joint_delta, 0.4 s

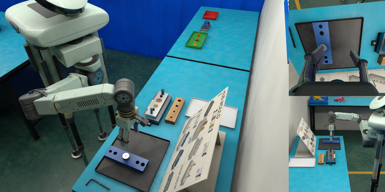R joints 68 105 -72 112 -69 101 29, 644 -70 899, -1 1 -100, -33 94 1, 78. Torso joints 543. Base. Camera 1137 -389 1620, -59 48 -65, 66 75 -4

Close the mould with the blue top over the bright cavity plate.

R533491437473456458390500 B500500500
